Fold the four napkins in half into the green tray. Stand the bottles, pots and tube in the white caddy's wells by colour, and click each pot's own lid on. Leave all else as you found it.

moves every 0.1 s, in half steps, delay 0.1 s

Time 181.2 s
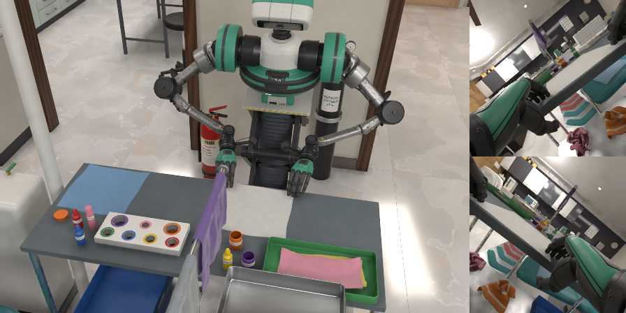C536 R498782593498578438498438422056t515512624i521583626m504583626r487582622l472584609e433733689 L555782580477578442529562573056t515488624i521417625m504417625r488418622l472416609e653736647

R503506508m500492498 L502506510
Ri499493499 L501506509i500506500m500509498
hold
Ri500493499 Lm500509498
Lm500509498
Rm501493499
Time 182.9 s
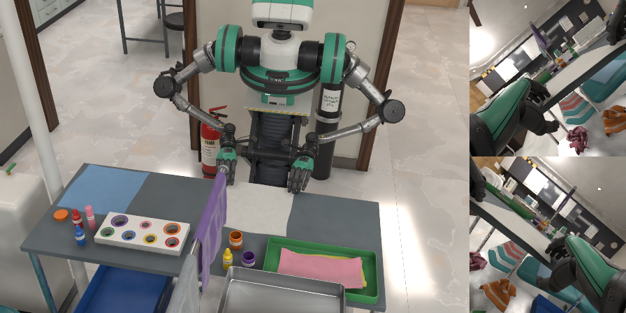C536 R498782596498578438498438422055t515512624i521582625m504582625r487582622l472584609e432732690 L555782584477578442529562573055t515488624i521419625m504418625r488418622l472416609e654735648

R503506508 L504506512
R501506509 L502506510
R502506510 L501506509
Ri500495500m500494499 Li500504500
hold
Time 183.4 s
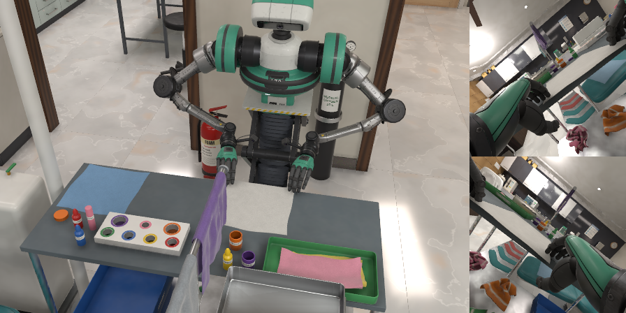C536 R499782597498578438498438422055t515512624i521582625m505582625r487582622l472584609e432732691 L556782586477578442529562573055t515488624i521418625m504418626r488418622l472416609e655735649

L501506504
Rm499494499 Lm500509498
L501506504
R500504503i500494500 L500506507
R500502503 L502506510
R500500500 L502506510
R500498500 L502506510m500508498
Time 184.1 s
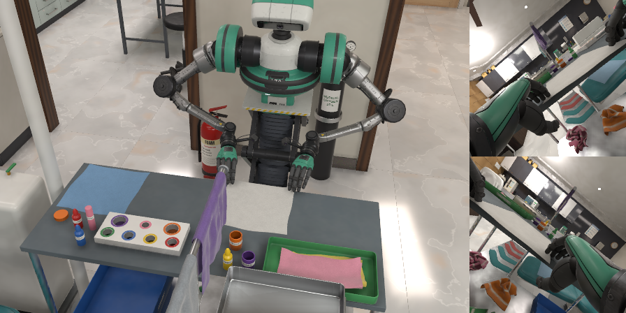C536 R499782597498578438498438422055t515512624i521582626m503581625r487582622l472584609e432732691 L556782587477578442529562573055t515488624i521418625m504418625r488418622l472416609e655735649

R500496500 L502500506i501504500
R500492500t500503500m501497500r500498500l500498500 L500494500t500498500i500504500m500504499r500502500l500502500
R500490493t500506500m501499500r500492500l500493500 L496490488t500495500i500502500m500502500r500507500l500507500
R500490483t500502500m500499501r500498500l500499500 L494488477t500498500i500502500m500501501r500502500l500502500
R501494480t500501500i500499500m500500501r500496500l500496500 L492490474t500499500m500500501r500504500l500504500
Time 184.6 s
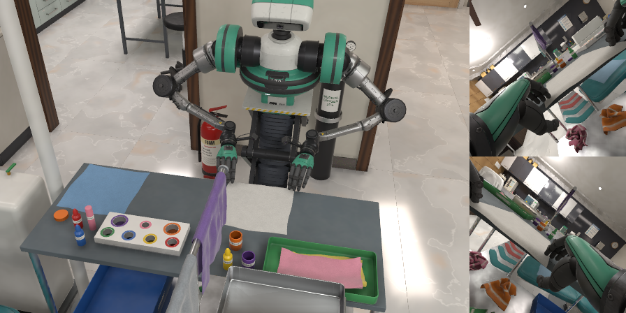C536 R499780596498579439498439421046t515515624i521576625m504577625r487577622l472580610e432731691 L556780586477579443530562573048t515485624i521422625m504422625r488422622l472420609e655735649

R501496480t500506500i500496500m500498500r500494500l500493500 L490494475t500494499i500505499m500502500r500506500l500505500
R500496483t500504500i500498500m500498500r500497500l500497500 L491496480t500496500i500503500m500504500r500503500l500503500
R501494487t500504500i500497500m500498500r500498500l500498500 L493494483t500496500m500502500r500503500l500503500
R500494490t500501500m500498500r500499500 L495494486t500499500m500501500
R501496492m500499500r500496500l500496500 L498496490t500496500i500505500m500505500r500504500l500504500
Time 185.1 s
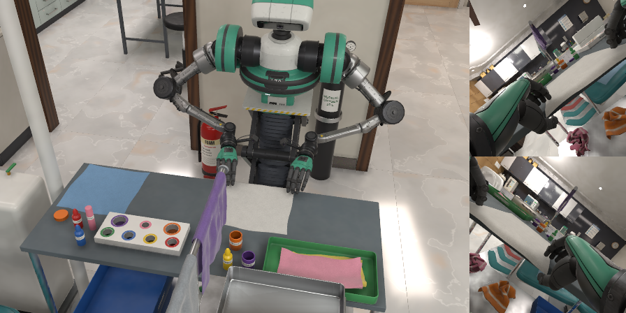C536 R499779592498579439498439421040t515519624i521573625m504575625r487574622l472576610e433732689 L554779581477579443530561573040t515481624i521426625m504425625r488426622l472424609e653736647

R502498496t500507499i500496499m500498499r500495500l500495500 L498496494t500496500
R503496500t500504500i500495500m500495500r500496500l500497500 Lt500496500i500505500m500505500r500504500l500504500
R502496503t500503500l500497500 L500496503t500496500i500503500m500505500
R501496504t499502501i500496501m500496501r500496500l500496500 L499496506t500496500i500505500m500505500r500505500l500505500
R501496504t499503500i500496500m500495500 L499496506t500496500m500504500e502494496
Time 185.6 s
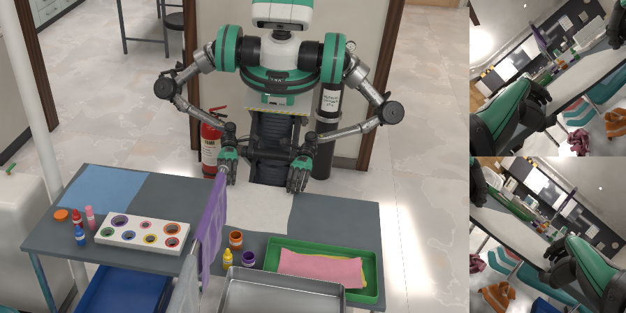C536 R499778591498579439498439421029t516524624i521567625m504569625r487568622l472570610e433733688 L553778580477579443530562573028t515475624i521433625m504432625r488432622l472430609e653736646

R501496504t500504500i500495500m500495500r500495500l500495500 L501496504t500496500i500505500m500505500r500505500l500505500
R502496506t500505500m500494500 L502496503t500496500
Ri500495500m500495500r500496500l500495500 L502498506t500496500i500504500m500505500r500504500l500504500
R503498505t500504500i500497500m500495500 L499498506t499496500
R503498505t500504500i500495500m500495500r500496500l501496500 L499498506t499496500i500505500m500505500r500504500l500504500
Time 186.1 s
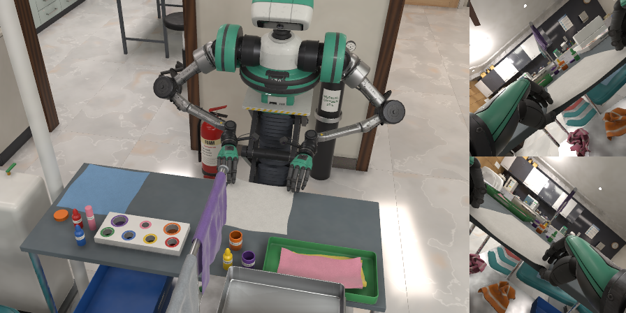C536 R500777593498579439498439421017t515530624i521561626m504562626r487562622l472564610e433732689 L553777581477579443529562573016t516470624i521439625m504438625r488438622l472436609e653735646

R503496505t500504500 L499498506t500496500
Rt500504500i500495500m500495500r500495500l500495500 L501496504t500496500i500505500m500505500r500505500l500505500
R501498504t500505500i500494500m500494500r500494500l500494500 L501496504t500496500i500505500m500505500r500506500l500506500
R501498504t500505500i500494500m500494500r500494500l500494499 L501498504t500496500i500506500m500505500r500506499l501506500
Rt500505500i500493499m500494500r500494499l500494499 Lt500496500i500506499m500505500r500506499l501506500
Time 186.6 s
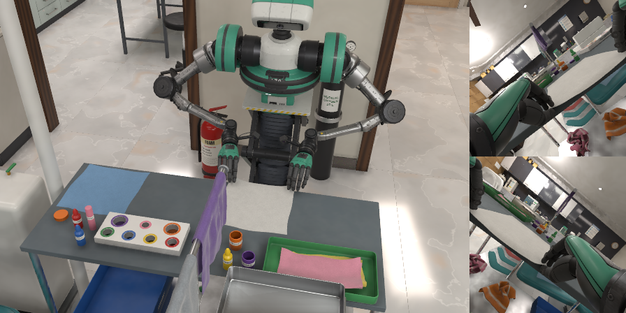C536 R500776594498579439498439421002t515537624i521554626m504553626r487554622l472555610e433732689 L553776582477579443530561573001t515463624i521446626m504447625r488446622l472444609e654735646

Rt500506500i500493498m500494499r500494499l500494500 Lt500495500i500507498m500505500r500505500l500506500
Rt500507500r500496500 Lt500494500m500505500r500504500
Rt500509497i499494498 Lt500492499
Rt501516495i499491497m501493497 Lt500493498i499502499m500502498
Rt502522491i498487495m501491496 Lt501488496i498506498m500505497
Rt503523491 Lt501482493i498510496m500506496
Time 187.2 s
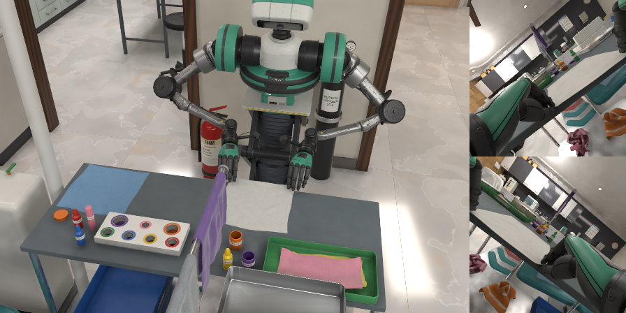C536 R500776594498579438498438421000t514537626i521550626m504551627r487547622l472549609e433732689 L553776583477579443529562573000t515461626i522449626m504450627r488453621l472451609e654735646

Lt502479492i499512496m501507497
Lt502480492
hold
Rt503523492
Lm500507496
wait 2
Li497512495m501507497
R500500500 L502500499
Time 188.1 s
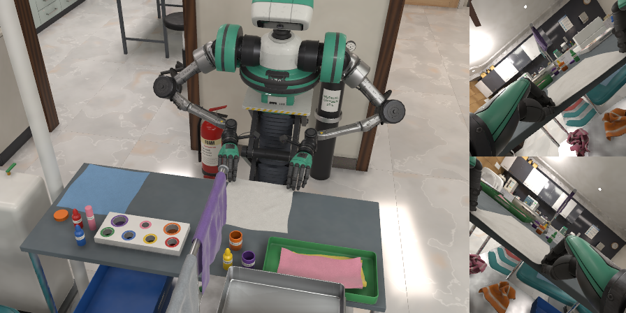C536 R500776594498579438498438421000t513537626i520551626m504549626r487547622l472548609e433732689 L553776583477579443529562573000t516458625i523449626m503451626r488453621l472451609e654735646

R499492496 L499492496
R497482492 L499482491
R496474488 L498474487
R496470483 L499468484
R495466482e493488483 L497466482
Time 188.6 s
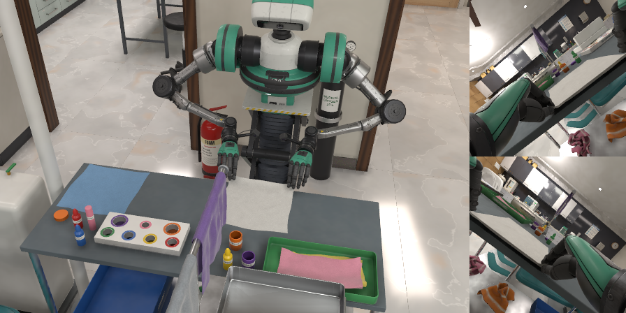C536 R500773592498579439498439421000t513537626i520551626m504548626r487547622l472548609e432731689 L553773581477579443530561573000t515458625i521449626m504452626r488453621l472451609e654734645

R495464479 L496464481
R496464476 L494462477
R494460475 L494460475500498500500
R495458472 L494458470
R493456469502500499500 L493456469502500499500
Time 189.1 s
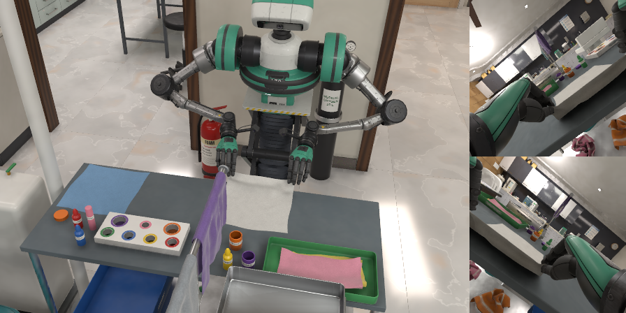C536 R499764587498579439498439421000t513537626i520551626m504548626r487547622l472548609e431729685 L552764575477579443529561573000t515458625i521449626m504452626r488453621l472451609e653733641

R493456466 L493456466e493486469
R491454462503500500500 L492454464504500499500
R491452460503500500500 L491454460
R491450460504500499500 L491452460502500499500
R491450460504500499500 L493450459503500498500
